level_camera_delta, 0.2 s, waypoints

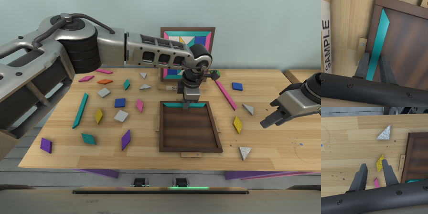R 326 303 158, 0 100 0, -98 0 -19, 33. L 105 399 298, 0 100 0, -1 0 -100, 24. Base. Head 0 55. Camera 1285, 0 82 57, 100 0 0

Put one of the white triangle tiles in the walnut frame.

R498503500500506500514 L499482500500500499500 B500500500
